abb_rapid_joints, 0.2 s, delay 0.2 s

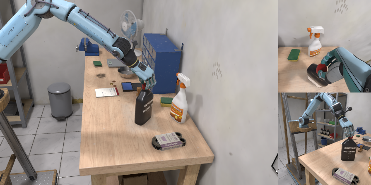R joints -19 40 -35 87 54 24 -7, 961 -78 1117, 15 32 -93, 86 -51 -3, 23, tips 18 28 124, 22 64 125, 3 68 125, -12 60 122, -27 62 110. Torso joints 702. Camera 710 -1073 1649, 19 85 -50, 98 -18 6
MoveAbsJ [-19.1,40.5,-35.1,87.3,53.9,24.4,-6.8], vmax, fine, tool0;
g_MoveTo 23.2;
Set_thumb [17.8,27.9,123.7];
Set_index [22.3,64.3,124.9];
Set_middle [3.5,67.8,125.4];
Set_ring [-12.3,60.3,121.7];
Set_little [-27.2,62.5,109.5];
Set_torso [702.0];

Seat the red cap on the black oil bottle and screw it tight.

MoveAbsJ [-33.4,49.1,-53.3,88.4,51.2,25.7,19.9], vmax, fine, tool0;
g_MoveTo 8.7;
Set_thumb [17.5,48.2,117.2];
Set_index [20.5,52.7,121.6];
Set_middle [4.1,61.0,123.5];
Set_ring [-12.3,60.9,121.7];
Set_little [-27.1,62.9,109.6];
